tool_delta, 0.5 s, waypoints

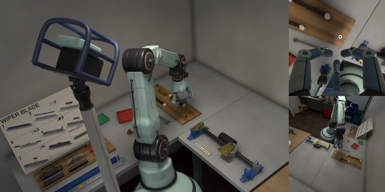R 42 1103 1407, 2 100 2, 47 1 -88, 24, tips 0 -20 133, 18 10 133, -17 10 132. Base. Camera 1227, -8 59 80, 99 13 0

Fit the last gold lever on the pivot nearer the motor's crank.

R521368512501498434501t500500500i500500500m499501500 B500500500
